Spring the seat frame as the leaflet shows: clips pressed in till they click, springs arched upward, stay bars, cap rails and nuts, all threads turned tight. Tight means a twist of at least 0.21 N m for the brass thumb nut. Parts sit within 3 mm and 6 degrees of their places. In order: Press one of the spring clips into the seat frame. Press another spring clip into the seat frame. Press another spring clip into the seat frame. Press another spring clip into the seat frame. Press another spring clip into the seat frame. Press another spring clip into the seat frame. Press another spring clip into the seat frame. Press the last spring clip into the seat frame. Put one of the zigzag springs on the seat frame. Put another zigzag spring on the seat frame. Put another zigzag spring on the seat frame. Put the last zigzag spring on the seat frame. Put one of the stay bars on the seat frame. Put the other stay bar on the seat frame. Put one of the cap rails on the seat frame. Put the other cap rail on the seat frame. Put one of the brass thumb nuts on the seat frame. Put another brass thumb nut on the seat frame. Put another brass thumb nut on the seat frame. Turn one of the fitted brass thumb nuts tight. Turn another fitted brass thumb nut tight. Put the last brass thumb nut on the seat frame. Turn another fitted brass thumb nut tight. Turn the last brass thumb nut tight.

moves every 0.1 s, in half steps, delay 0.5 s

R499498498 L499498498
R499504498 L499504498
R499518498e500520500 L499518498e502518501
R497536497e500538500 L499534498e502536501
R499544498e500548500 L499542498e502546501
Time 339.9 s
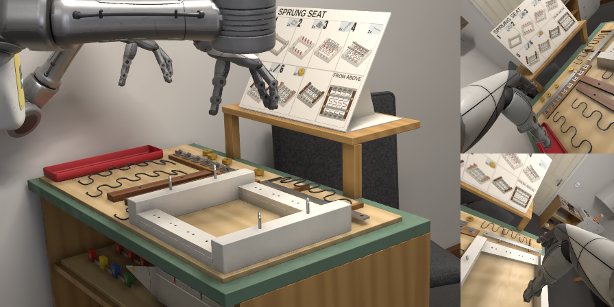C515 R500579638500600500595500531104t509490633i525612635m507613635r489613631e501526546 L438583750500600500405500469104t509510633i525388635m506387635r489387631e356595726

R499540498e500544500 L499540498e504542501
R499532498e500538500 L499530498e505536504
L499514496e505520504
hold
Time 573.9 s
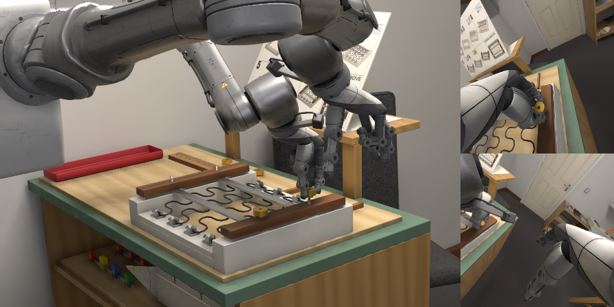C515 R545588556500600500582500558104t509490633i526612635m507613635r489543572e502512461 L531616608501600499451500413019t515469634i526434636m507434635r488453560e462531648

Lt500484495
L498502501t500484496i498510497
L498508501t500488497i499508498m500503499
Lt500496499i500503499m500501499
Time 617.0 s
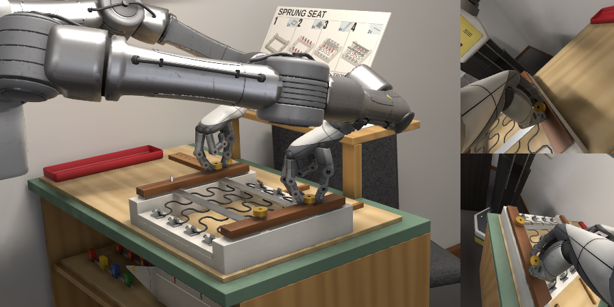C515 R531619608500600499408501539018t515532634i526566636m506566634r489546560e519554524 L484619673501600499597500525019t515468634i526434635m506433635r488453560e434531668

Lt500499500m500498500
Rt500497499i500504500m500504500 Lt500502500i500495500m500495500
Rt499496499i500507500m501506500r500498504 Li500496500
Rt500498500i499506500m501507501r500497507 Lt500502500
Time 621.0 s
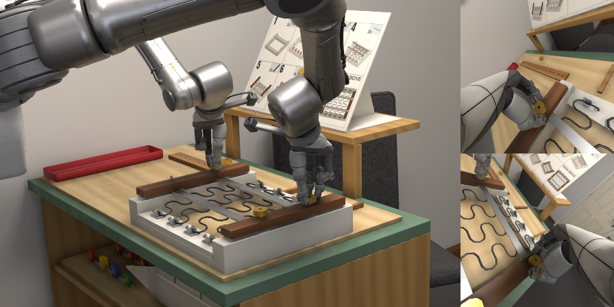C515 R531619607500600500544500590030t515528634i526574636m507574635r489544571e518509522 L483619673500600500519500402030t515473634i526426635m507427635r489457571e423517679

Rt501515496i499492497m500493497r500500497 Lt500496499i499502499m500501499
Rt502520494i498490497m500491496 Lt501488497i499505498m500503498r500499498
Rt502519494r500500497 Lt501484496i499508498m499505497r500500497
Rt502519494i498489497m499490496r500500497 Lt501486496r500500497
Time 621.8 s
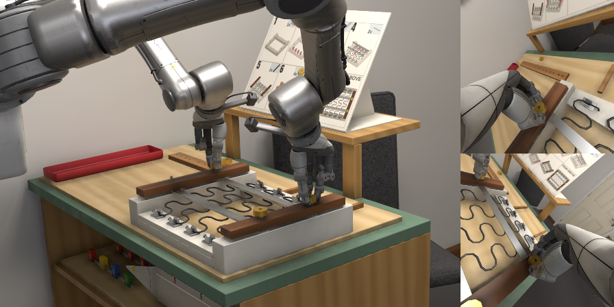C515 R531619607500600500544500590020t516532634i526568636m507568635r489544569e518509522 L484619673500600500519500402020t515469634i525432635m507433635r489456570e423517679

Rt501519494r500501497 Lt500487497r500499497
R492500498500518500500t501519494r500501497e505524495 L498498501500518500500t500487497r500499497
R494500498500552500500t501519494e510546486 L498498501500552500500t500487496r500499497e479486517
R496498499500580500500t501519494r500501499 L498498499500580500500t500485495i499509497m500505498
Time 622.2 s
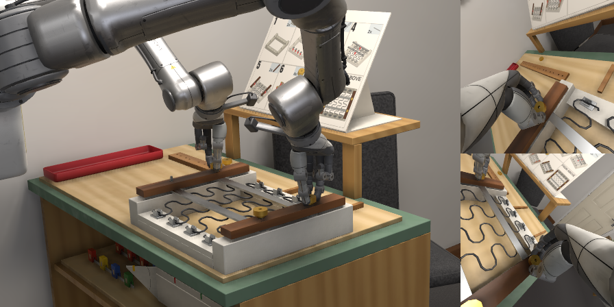C515 R531619607500600500544500590019t516532634i526568636m506568635r489544565e518509522 L484619673500600500519500402019t515468634i526432635m506434634r489456566e423517679

R496498499500598500500t501518494r500501499 L498498499499598498500t500482494m500506498r500499499
R496498499499610498500t501518494 L498498499499608498500t500481494i498511497r500499499e432490549
R496498499499616498500t501518494 L498498499499614498500t500481494i498510497
R498498499498616499500t501518494 L497498497498616499500t500481494e414514555
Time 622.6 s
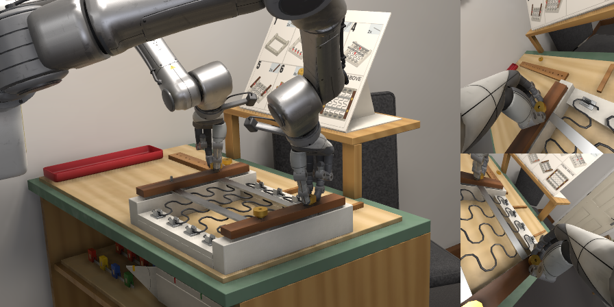C515 R531620607499600500552501585019t516533634i526568636m506568635r489545561e519513520 L484619673499600500509500400019t515469634i526433635m506435634r489455562e420516681

R499498498498616499500t501519494 L497498497498616499500t500481494
R497498497498616499500t501519494e480538592 L497498495498618499500t500481494i498511496
R497498495498614499500t501520494m500492497e478536585 L497498495496616499500t500482494
R497498495498614499500t501519494 L497498495496616499500t500482494
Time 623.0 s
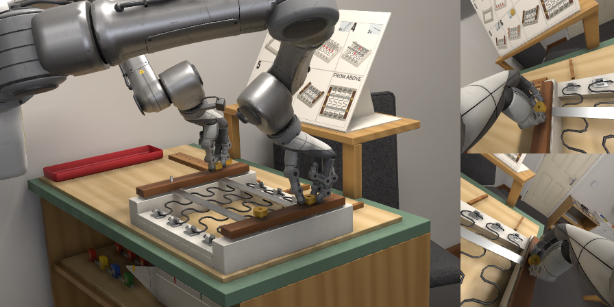C515 R531619607499600501596501529019t516533634i526568636m506568635r489546560e519520530 L484619673499600500442500419019t515468634i526433635m506435634r489454560e407513690

R497498495498614499500t501520494 L495498495499616498500t500482494
R497498495499614502500t501520494 L495498495498616499500t499482494m500507497e543512479
R495498495499614502500t501520494e481552538 L495496495498616499500t499482494e556536476
R495500495500612500500t501520494 L495496495499614502500t499482494e558566479
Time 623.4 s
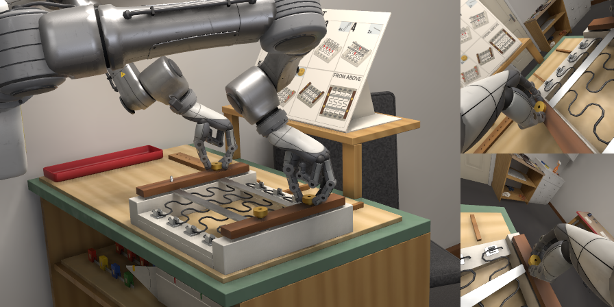C515 R531619608500600501586501448019t516532634i526567636m506568635r489546560e516527547 L484619673499600501401499489018t516468634i526432635m506435635r489454560e395513697

R495498496500612500500t501520494 L493498496499614502500t499482495e563588476
R495498496500614500500t501520494 L492498498499614504500t499482495e581582456
R495498495500614500500t501520494 L493498496499614504500t499482495
R495498495502612501500t501520494i498491497 L493498496501612502500t498483494e592568430
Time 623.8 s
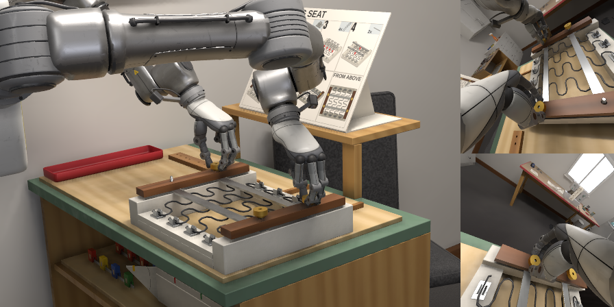C515 R530620608499600500518500402019t515532634i526567636m506567635r489546560e512537556 L484620673501600500426500567018t516468634i526432635m506434635r489454560e401515694

R495500495502612501500t501520494 L492498498501612502500t498482494e584562422
R495500496501614498500t501520494 L492498500501614502500t498482494e584544416
R495500496501614498500t501521493 L492498500501614502500t498482495e570526420
R497498497502614501500t501521493 L492496500502614501500t498482495e555510438
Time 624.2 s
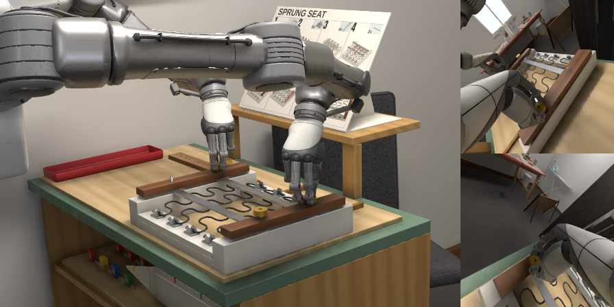C515 R530620608500600499440499420019t515531634i526566636m506567635r489546560e511547556 L484620673501600500500500600018t516467634i526432635m506434635r489454560e415528687

R496498499502616501500t501522493 L493498502502614501500t498482495e540486447
R496498499502610499500t501517495i499494498m500495498 L493498502502608501500t498485495i499508497m500505498
R494496498504572499500t500506498i499498499m500498499 L493496502502572501500t499494498i500503499m500502499
R494496498504530499500t500499500i500499500m500499500 Lt500500499i500499500m500499500
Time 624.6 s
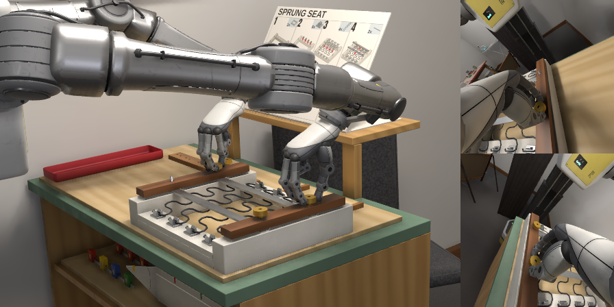C515 R530620608500600499400500490019t515531634i526566635m506566635r489546560e516553540 L484620673501600499574500567018t516468634i526432635m506434634r489454560e430535673

R496498501i500501500m500499500 Lt500499500
Rt500499500m500500499 L496498501500500500500t500499500i500498500m500498500
Rt500499500i500501500m500501500 L498498499t500499500i500498500
Rt500498500i500503500m500503500 L498498499500498500500t500500499i500497500m500497500
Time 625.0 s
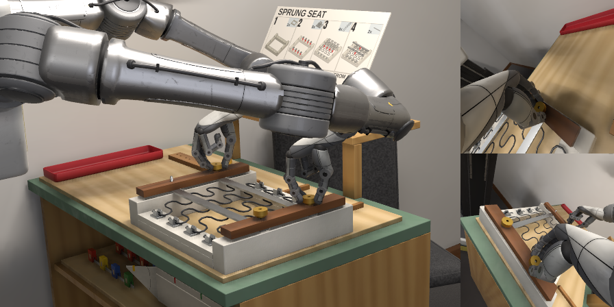C515 R530620607499600499423500564019t515532634i526566635m506568635r489546560e519554518 L484620673500600499600500495019t515469634i526433635m506435634r489454560e435528666

Rt499496500i500504500m500504500 Lt500502499i500496500m500496500
Rt500497500m500504500 Lm500496500
Rt500499500i500503500r500499502 Lt500501500m500498500r500500501
R496498501500494500500t500501500i500503500r500499506 L496498499500494500500t500499501m500498501r500502505
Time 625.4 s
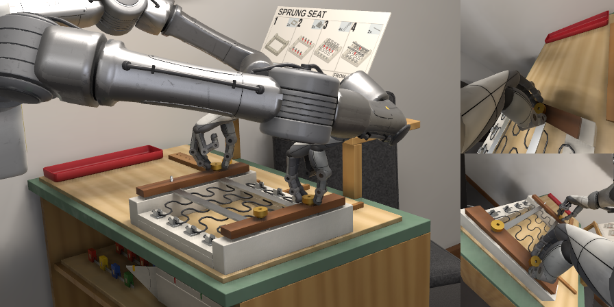C515 R530620608499600500427500568023t515529634i526567635m506568635r489546560e519555516 L483619673500600500599500489023t515472634i526432635m506433634r489454560e436528665

R496496499500460500500m501500500r500499507 L496498499500460500500m500498501r500501506
R498496499500418500500t500501500m501500500r500499506 L496498499500418500500i500499501m501498501r500501506
R497496503499396498500r500499505 L495498503501396498500r500501506
R495494505499390498500r500499504 L495498503501390498500r500501505
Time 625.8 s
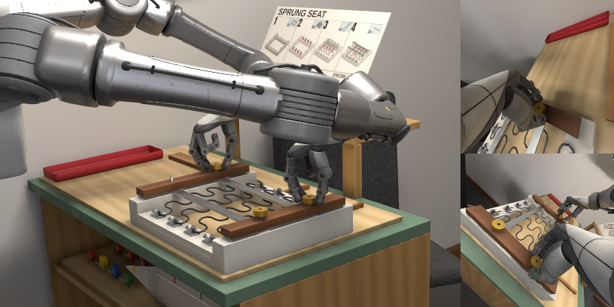C515 R530620607500600500427499568030t515526634i526571635m506573635r489546560e519555516 L483620673500600500599500490029t515473633i526428635m506429634r489454560e436528665

R494494500498388499500 L494496500500390500500m500499500
R495494496498388499500 L492496498498390499500e445506562
R497494497499388498500 L494496498498388499500
R496494499499390498500t500501500 L496496499499388498500
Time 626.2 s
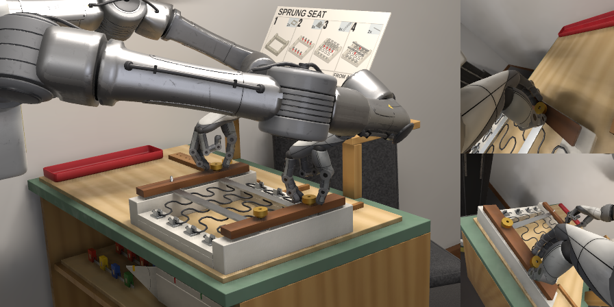C515 R530620607499600501407499536030t515527634i526573635m507573635r489545567e518554531 L484619673500600500596500528030t515472634i526427635m507427635r489455567e433535669

R496494499499390498500 L496498499499388498500
R499496498499390498500 L497498497499390498500
R499498498499388498500 L499496498499388498500
R499498496499388498500 L499496498499388498500
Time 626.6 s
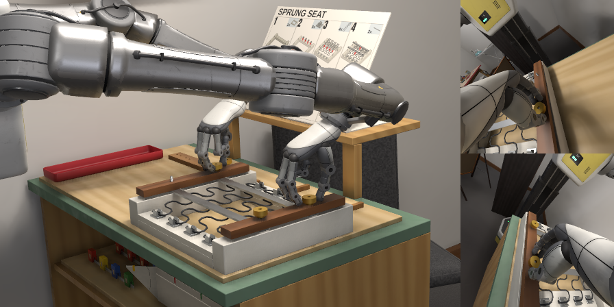C515 R530619607499600501409500458030t515527634i526573635m507573635r489544571e513549551 L483619673499600501547500588030t515472634i526426636m507426636r489456571e420534682

R499498496498390499500 L499496498501390498500
R501498496498390499500 L499498496501390498500
R501500498500390500500e510446478 L502498494501388498500e492470500
R501500496500396500500 L499498496501394498500e540418468
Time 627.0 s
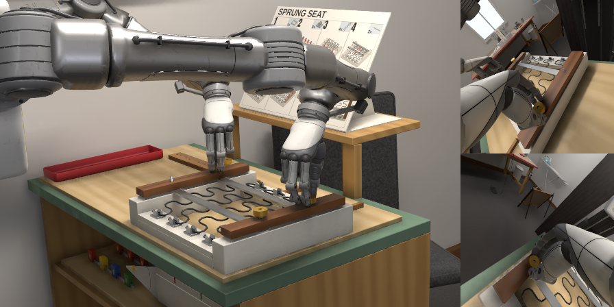C515 R530619607499600501467501406030t515527634i526573635m507573635r489544571e512541557 L483619673499600500469499595030t515472634i526426636m507426636r489456571e401528696

R499498498500432500500 L501500502501418496500e577402441
R499498498500474500500 L502494501499446496500e536440469
L499494502501482498500
Rt500501500i500499500m500499500 Lt500498500i500503500m500501500
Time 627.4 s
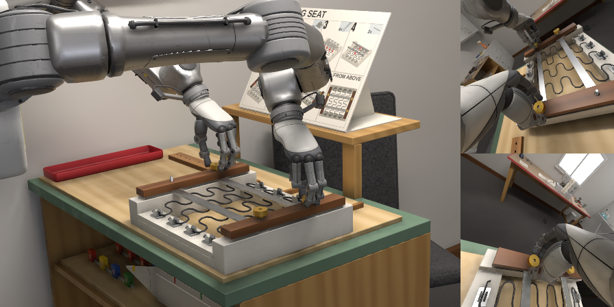C515 R530619607500600500546500411030t515528634i526573635m507573635r489544571e514530553 L483619673498600500411499545030t515472634i526426636m507426636r489456571e393518698

Rt501505500i500495500m500495500 Li500506500m500505500
Li500507500
Rt501504500i500495500m500495500 Li500502500m500505500
Rt501504500i500501500m500501500 Li499501499m500505500
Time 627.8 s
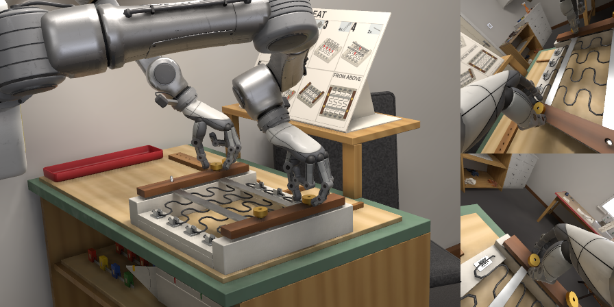C515 R530620607499600500578500437030t515528634i526573635m507573635r489544571e515526550 L485618671501600498400502505031t515474635i526426636m507426635r489456571e400507693

Rt500506498i499497499m500498499 Lm500502500
Rt501514496i499493498m500495498r500500497 Lt501493499i499507499m500502499
Rt502520494i498489497m499490497 Lt501487497i499510498m500505497r500500498
Rt501519494m499491497r500500497 Lt502481494i499513497m500509496r500500497
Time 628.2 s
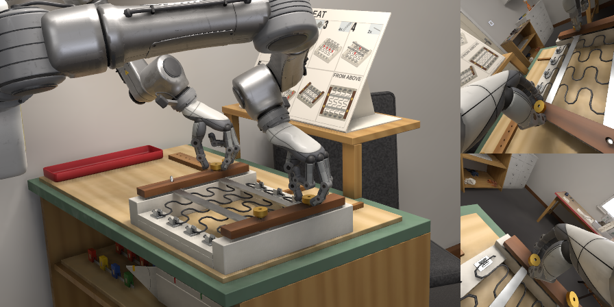C515 R530620607500600499577500436023t515531634i526570636m507570635r489544571e515526550 L484620673500600500400500504026t515472635i526430636m507430635r489456571e398508694

Rt502519494i498489497r500500497 Lt501482494i498513496m499509496r500500497
Rt502519494r500500497 Lt501482494i498514496m499510496r500500497
Rt501519494r500501497 Lt501482495r500500497
Rt501519494r500501497 Lt501482495r500500497
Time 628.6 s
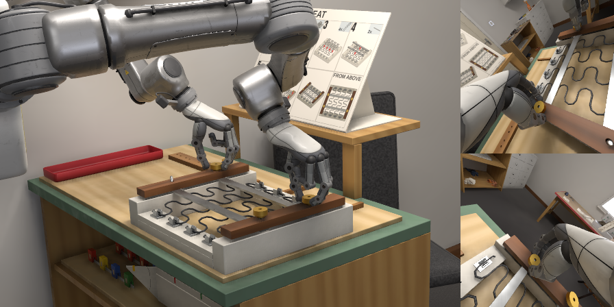C515 R530620607499600500577500436020t516533634i526570635m507568635r489544569e515526550 L484620673500600500400500504022t515469634i526430636m507432636r489456571e398508694

Rt501519494r500501497 Lt501482495m500508497r500499497
Rt501519494r500501497 Lt501482494r500499497
Rt501523492i498488496m500492496 Lt502479493i497515495m500510496r500499497
R497498497500512500500t503534486i497482494m500487494 L497498497500514500500t503468486i496521492m500516493
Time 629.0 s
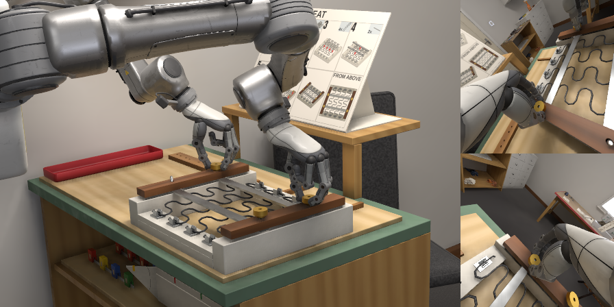C515 R530620607499600500577500436019t516533634i526569635m506567635r489544565e515526550 L484620673500600500400500504018t516467634i526431636m506433635r489456567e398508694

R494498500500532500500t504537484i497480493m500485493r500501499 L499498498500532500500t504465484i496523491m499517492r500499498
R494498500500564500500t504538483i496479492 L499498498500564500500t504463484i496525491m499518492
R494498500500586500500t503536483m500484493 L496498499500588500500t504463484i495524491r500499499e478580525
R496498501500566500500t503536483 L498498501500566500500t504463483i494521492
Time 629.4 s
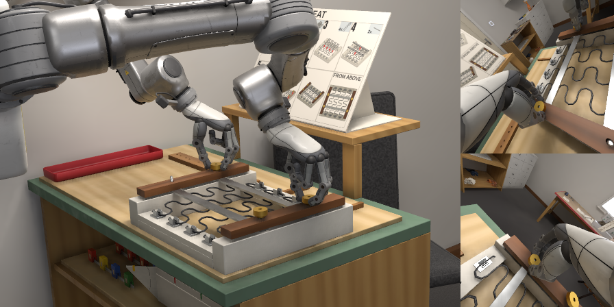C515 R530620607499600500577500436019t516533634i526569635m506566635r489546562e515526550 L484620673500600500400500504018t516467634i527432636m506433635r489455563e398508694

R496498499500528500500t503536484m499484493 L496498501500528500500t504463483
Rt503535483i496477491 Lt504463483i496522491
R495498496t503532486i496479493m499486494 L498498499t504464483i496523490
R495498496502504501500t503536483i496478491m499485492 L498498499500504500500t504464483
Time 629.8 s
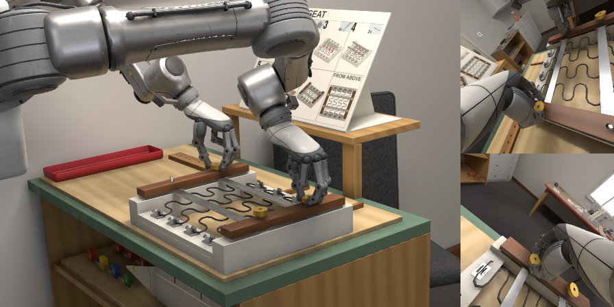C515 R530620608500600500552500415017t516535634i527569636m507566634r489547561e513531555 L484620673500600500407500536016t516466634i528435636m505434635r489454561e394517698

R497498497502540501500t503536483 L499498498500540500500t504464483m500518491
R496498499500582500500t503536483i495477491 L499498498500582500500t504464483
R496498501499604502500t503536483m500486494 L501498498499604502500t504464483
R496498499500610500500t503536483 L499498498499610502500t503464483
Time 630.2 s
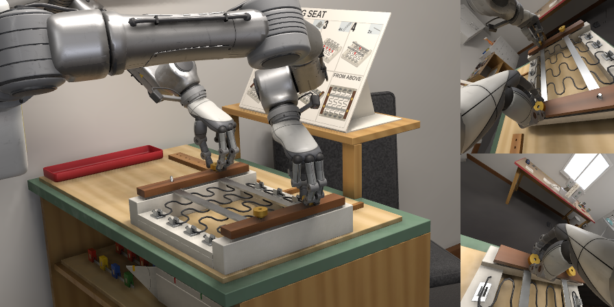C515 R530620608500600500533500406017t516535634i527569636m506566635r489547561e513533556 L484620673500600500417500555016t516466634i527434636m505434635r489454560e393520699

R497498497502612501500t503536483m501487494 L499498496500612500500t503465483
R494498498502610501500t503536483 L499498496500610500500t503465484
R494498498502610501500t503536483 L497498495502612501500t503465484
R495498496500606500500t503536483 L497498495502606501500t503465484
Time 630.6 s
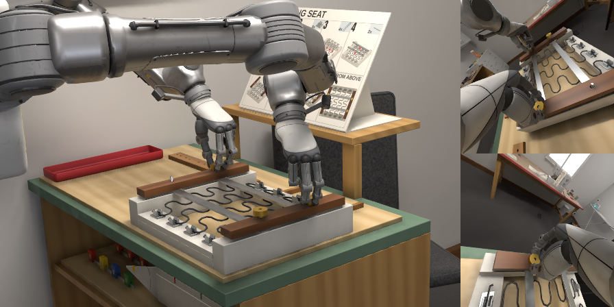C515 R530620608500600500496500400016t516535634i527569636m505565634r489547561e511540558 L484620673500600500443500582015t516465634i527433636m504434635r489454560e399528697

R495498496499572502500t503537483 L497496495502570501500t503464483
R494498498501530502500t503537483m499488495 L495496495502530501500t503464483
Rt503538483 L495498496t503464483
Rt503538483 Lt503464483
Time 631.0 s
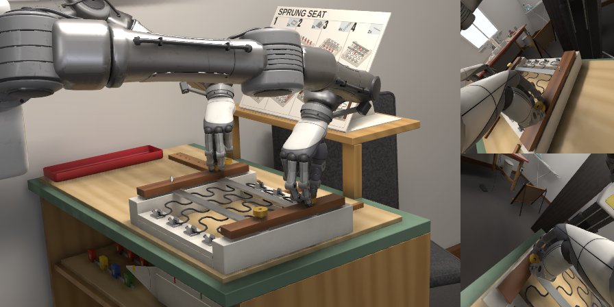C515 R530620609500600500425500434016t516534634i527569636m507564634r489547561e512548555 L484620674500600499520501598015t516466634i526434636m504434635r489454560e417536685

Rt503538483 Lt502464484
R494498498500506500500t503538482 L495496495502504501500t502464484i496523490
R494498498501538498500t503538482 L495498495502532501500t502464484
R495498496501574498500t503538482 L495498495500562500500t502464483i495523490
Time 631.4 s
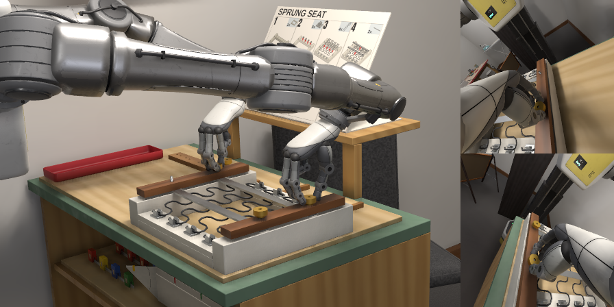C515 R531620609499600500405499470017t516534634i527568636m507564634r489547561e513551549 L484620673500600499557501582016t516466634i526434636m504435635r489454560e424538679

R495498495502562501500t503538482m500490495 L495496495500552500500t502464484
R496498493501528502500t503538483 L495496495502524501500t502464484
Rt503537483 Lt502464484
Rt503538482i496479492 Lt502464484
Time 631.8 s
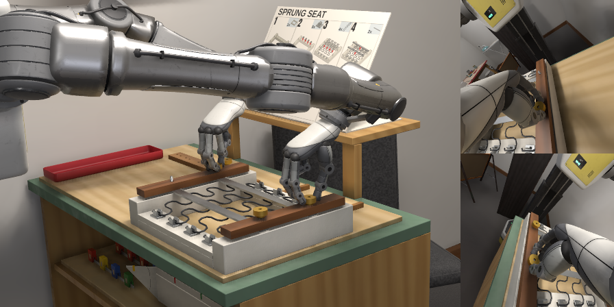C515 R531620609500600499403499474016t516534634i527568636m506564634r489547561e514552546 L484620673500600499560500580015t516466634i528435636m504435635r489454560e426538677

R493498496501504498500t503538482 L495496496500504500500t502464484
R495498495501516498500t503538483 L495498496500516500500t501464483
R495498495500528500500t503538483 L495498495501530498500t501464483
R495498495500524500500t503538483 L495496495502526499500t501464483i495523490
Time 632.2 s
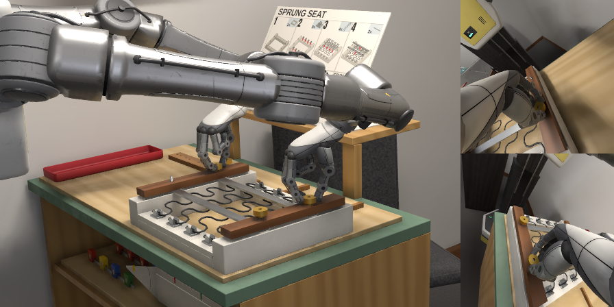C515 R531620609499600500400499507016t516533634i526568635m507563634r489547561e516553539 L484620673499600499580501561015t516466634i527435635m504435635r489454560e429538673

R493498494500512500500t503538483 Lt501464483
Rt503538482 L493498496500504500500t501464484
Rt503538483 Lt501464484
Rt502531487i497484494m499492497 Lt500470488i495519492m502514493
